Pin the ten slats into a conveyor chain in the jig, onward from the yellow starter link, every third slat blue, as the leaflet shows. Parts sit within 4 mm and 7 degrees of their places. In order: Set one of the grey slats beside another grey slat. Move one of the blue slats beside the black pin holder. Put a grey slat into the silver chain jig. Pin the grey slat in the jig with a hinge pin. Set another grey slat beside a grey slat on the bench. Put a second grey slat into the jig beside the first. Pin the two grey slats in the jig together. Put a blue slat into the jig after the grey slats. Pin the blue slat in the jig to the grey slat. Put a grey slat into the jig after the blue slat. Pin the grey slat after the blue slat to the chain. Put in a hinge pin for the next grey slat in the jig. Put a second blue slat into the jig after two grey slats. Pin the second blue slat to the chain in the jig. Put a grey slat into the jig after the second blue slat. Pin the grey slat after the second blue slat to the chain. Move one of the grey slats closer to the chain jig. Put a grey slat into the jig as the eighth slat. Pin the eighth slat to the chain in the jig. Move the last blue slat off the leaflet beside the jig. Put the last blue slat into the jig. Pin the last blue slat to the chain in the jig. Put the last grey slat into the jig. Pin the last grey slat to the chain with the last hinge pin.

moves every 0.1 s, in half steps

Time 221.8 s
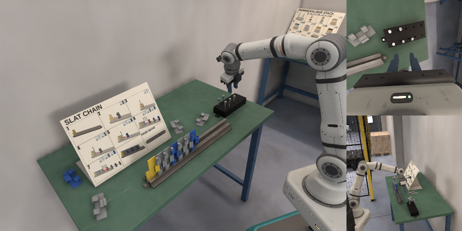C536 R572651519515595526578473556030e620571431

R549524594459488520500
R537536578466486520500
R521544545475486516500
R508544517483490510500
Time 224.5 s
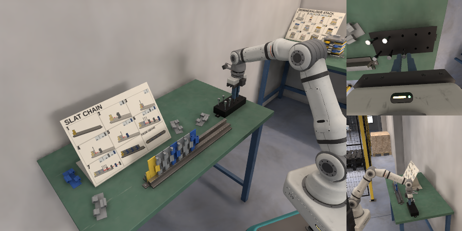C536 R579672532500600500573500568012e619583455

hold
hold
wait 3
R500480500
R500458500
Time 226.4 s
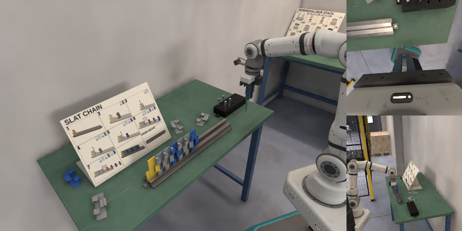C536 R582647486500600500573499568011e636565414

R436478385
R428478389
R421478394
R419478395
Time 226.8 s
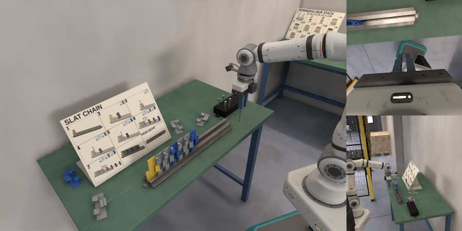C536 R568642462501600500573499568011e640564407

R413476400
R408476405
R398478417
R390480431
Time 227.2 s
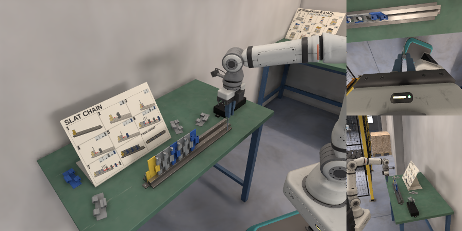C536 R550637442501600500573499568011e634565407

R380484468
R375488501
R387496527
R406502535
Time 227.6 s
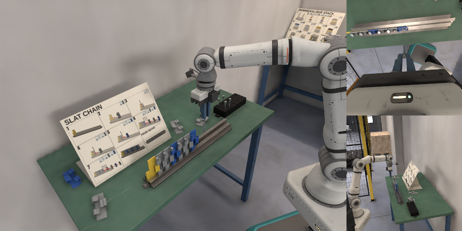C536 R526635440501600500573499568011e614570413

R435510532
R458518524
R479518515
R490514508
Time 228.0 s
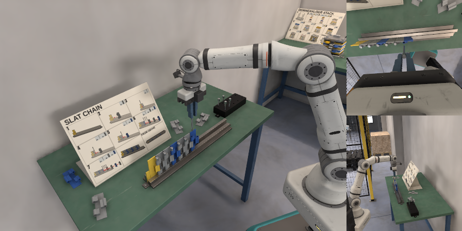C536 R516638445501600500573500568011e603574416

R495508505
R498504501
hold
hold
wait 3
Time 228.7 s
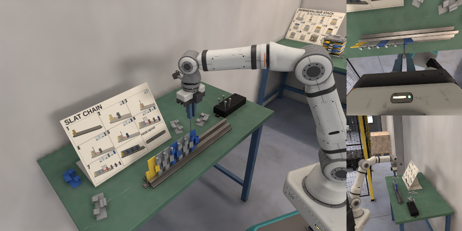C536 R515639445501600500573500568011e603574417

R502516501
R504530501
R504532501498500501500
R502526499
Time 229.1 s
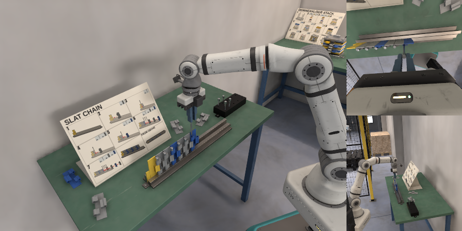C536 R516644446500600499573500568011e603574417

R500524500500500500500
R500524500
R500528500
R501534498
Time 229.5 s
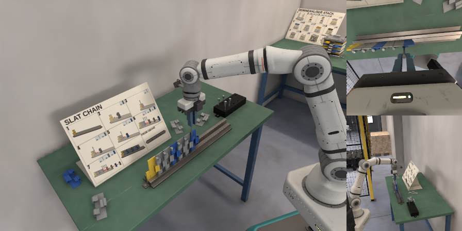C536 R516649446500600499573500568011e602575417

R499542498
R498546499
R498546499
R501542498
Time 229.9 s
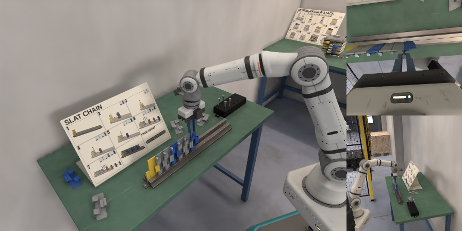C536 R515659445500600499573500568011e600576418

R501534498
R500524500
R500516500
R500508500
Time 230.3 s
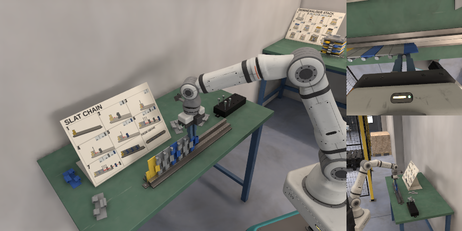C536 R515665445500600499573500568011e599577418

hold
R500500500
hold
hold
R500500500500500500512
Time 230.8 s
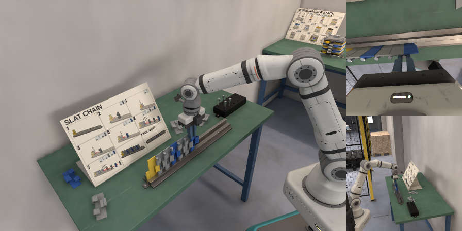C536 R515665445500600499573500568011e598577418

hold
hold
hold
hold
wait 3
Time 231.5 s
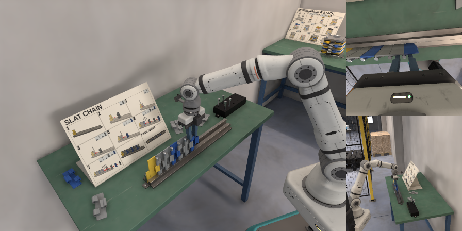C536 R515665445500600499573500568023e598577418

R502478501
R503458503499502502500
R509446521499512504500
R515452545497524505513
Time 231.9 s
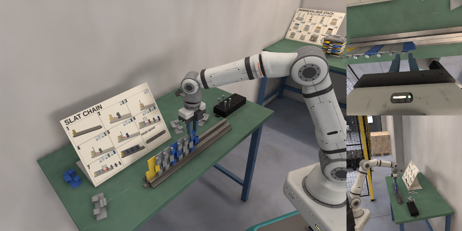C536 R516659446499600499574501567023e601575418

R528478580491540502500
R541506608485556500500
R546522622484564498500
R546526622482564497500
